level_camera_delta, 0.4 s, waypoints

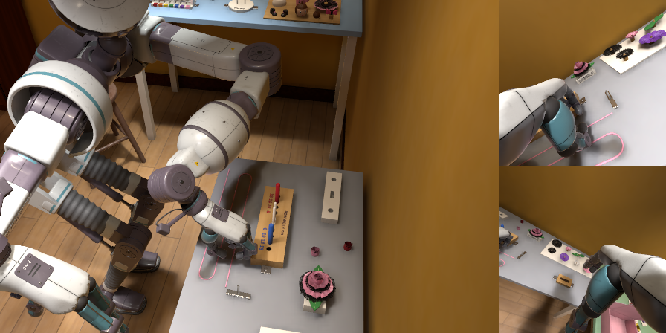R -268 671 362, 0 100 0, 96 0 -28, 119, tips 21 -14 152, 30 130 154, 6 130 155. L -45 958 686, 8 100 -1, -99 8 15, 9, tips 24 -37 133, 26 -79 135, 9 -54 93. Camera 988, 0 69 72, 100 0 0

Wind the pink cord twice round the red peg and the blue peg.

R500500500t500500500i500500500 L495527476500500500501t500500500i500500500m500500500
